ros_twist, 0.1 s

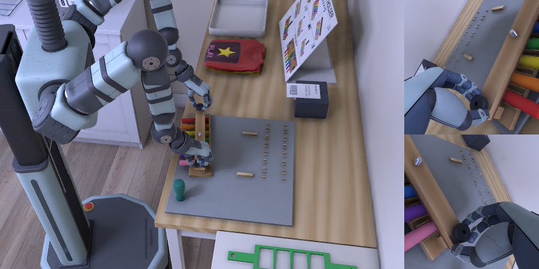R 414 -142 850, 0 -1 -100, 99 16 0, 20, tips 15 18 104, 23 60 106, 4 43 99, -9 35 48. L 436 117 852, 0 1 -100, -90 45 0, 20, tips 12 -22 105, 20 -54 105, 5 -55 105, -9 -37 47. Base. Camera 379 -1062 1908, 4 70 -71, 100 -9 -4

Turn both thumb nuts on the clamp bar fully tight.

right_twist: {linear: {x: -0.006, y: -0.001, z: -0.002}, angular: {x: 0.00, y: -0.01, z: 0.69}}
right_gripper: {position: 0.047}
right_thumb: {thumb_x: 0.000, thumb_y: 0.000, thumb_z: 0.000}
right_index: {index_x: -0.006, index_y: 0.017, index_z: -0.003}
right_middle: {middle_x: 0.006, middle_y: 0.075, middle_z: 0.004}
right_ring: {ring_x: -0.004, ring_y: -0.001, ring_z: 0.011}
left_twist: {linear: {x: 0.000, y: 0.000, z: 0.000}, angular: {x: 0.00, y: 0.00, z: 0.00}}
left_gripper: {position: 0.005}
left_thumb: {thumb_x: 0.000, thumb_y: 0.000, thumb_z: 0.000}
left_index: {index_x: 0.000, index_y: 0.000, index_z: 0.000}
left_middle: {middle_x: 0.000, middle_y: 0.000, middle_z: 0.000}
left_ring: {ring_x: 0.000, ring_y: 0.000, ring_z: 0.000}
cmd_vel: {linear: {x: 0.000, y: 0.000}, angular: {z: 0.00}}
